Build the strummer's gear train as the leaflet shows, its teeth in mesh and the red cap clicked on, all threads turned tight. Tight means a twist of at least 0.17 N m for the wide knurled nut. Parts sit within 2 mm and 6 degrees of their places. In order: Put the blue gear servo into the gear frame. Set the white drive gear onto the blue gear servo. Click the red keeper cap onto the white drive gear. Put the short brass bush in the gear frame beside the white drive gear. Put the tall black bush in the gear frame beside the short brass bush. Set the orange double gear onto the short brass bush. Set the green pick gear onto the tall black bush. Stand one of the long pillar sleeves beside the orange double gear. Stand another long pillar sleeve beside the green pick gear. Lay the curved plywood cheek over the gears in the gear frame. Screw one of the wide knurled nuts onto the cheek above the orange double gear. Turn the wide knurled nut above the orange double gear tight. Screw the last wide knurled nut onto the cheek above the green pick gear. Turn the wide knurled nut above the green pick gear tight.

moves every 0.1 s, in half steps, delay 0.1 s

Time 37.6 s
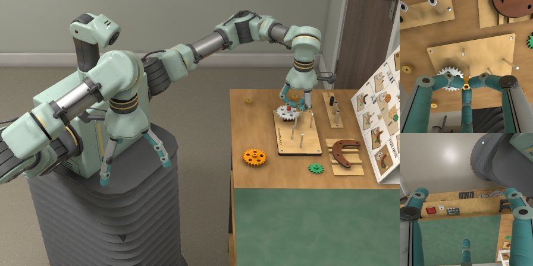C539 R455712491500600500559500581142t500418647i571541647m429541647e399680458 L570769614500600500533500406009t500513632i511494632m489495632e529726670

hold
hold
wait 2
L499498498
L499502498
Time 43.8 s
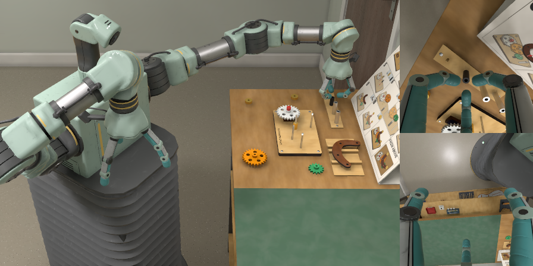C539 R455712491500600500559500581142t500418647i571541647m429541647e399680458 L605781648500600500593500464020t500517633i516491632m484491633e536729660

L497520499t500496500i496502500m504503500
Lt500496500i496502500m504503500
Lt500496500i496502500m504503500
Lt500498500i496503500m505502500
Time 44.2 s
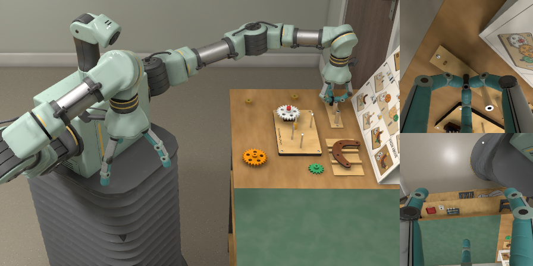C539 R455712491500600500559500581142t500418647i571541647m429541647e399680458 L605784648500600500593500464011t500513633i512493633m488493633e536731660

Lt500499498i498501498m502501498
Lt500497497i495503496m505502496
Lt500495496i493504494m507504494
hold
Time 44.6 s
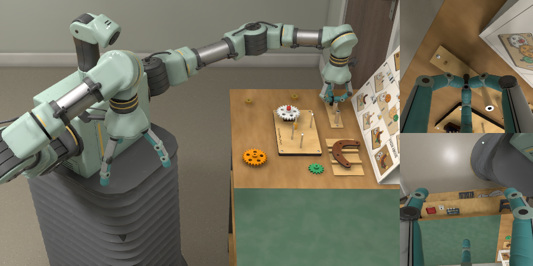C539 R455712491500600500559500581142t500418647i571541647m429541647e399680458 L605784648500600500593500464009t500512632i511494632m489494632e536731660

Lm506504496
hold
L496484498
L496462498
L489438491
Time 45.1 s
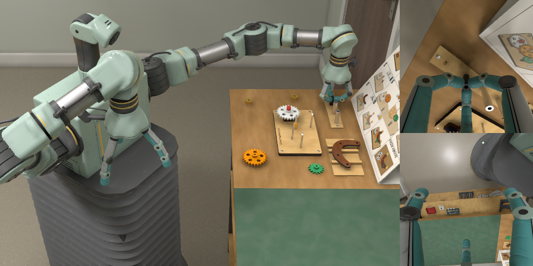C539 R455712491500600500559500581142t500418647i571541647m429541647e399680458 L605783648500600500593500464009t500512632i511494632m489494632e536730660

L476418475
L454418449
L431434423
L415454403
